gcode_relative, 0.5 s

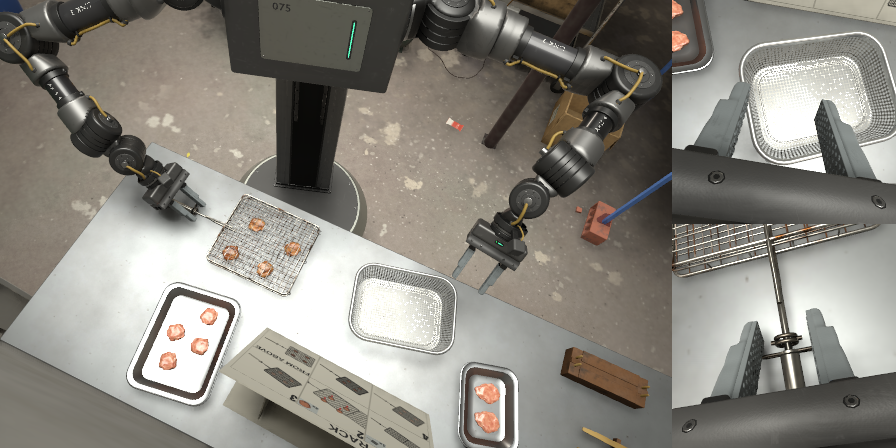R 359 -249 25, 23 67 -71, 94 -33 0, 35. L 532 387 216, 59 -31 -74, -46 -89 0, 52. Base. Camera 876 32 1137, -43 6 -90, -8 99 11

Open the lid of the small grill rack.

T1 G91 G1 X7.4 Y19.7 Z1.0 A-15.7 B5.6 C-0.1 S31.8
